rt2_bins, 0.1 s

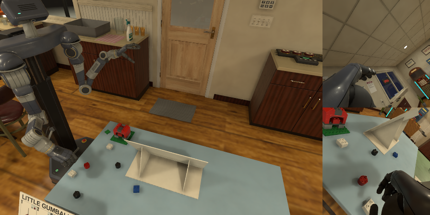R 385 -337 81, -1 1 -100, 97 26 -1, 13, tips 18 27 106, 17 67 107, 6 43 74, -10 40 66, -21 39 60. L 467 389 448, 89 24 -37, -36 -9 -93, 96, tips 15 12 123, 21 -106 124, 4 -106 125, -13 -107 122, -28 -104 102. Base. Camera 1049 -747 955, -25 75 -61, 94 33 3

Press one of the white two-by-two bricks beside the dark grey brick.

0 131 124 120 128 128 110 221 128 128 128 128 128 128 128 128 128 128 128 128 128 128 128 128 128 128 128 128 128 0 128 128 128 128 128 128 128 128 128 128 128 128 128 128 128 128 128 128
